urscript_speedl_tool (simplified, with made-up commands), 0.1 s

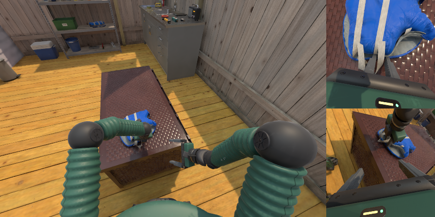R 52 700 338, -62 64 45, -2 -59 81, 110. L -150 791 473, -21 92 33, 96 12 26, 26. Base. Camera 1354, 0 71 70, 100 0 0

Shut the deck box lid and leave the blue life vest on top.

right: speedl(in_tool([0.000, 0.000, 0.000, 0.00, 0.00, 0.00]), a=5)
right: rq_move(0)
left: speedl(in_tool([0.002, 0.012, -0.010, 0.00, 0.00, 0.00]), a=5)
left: rq_move(118)
set_base([0.000, 0.000, 0.00])
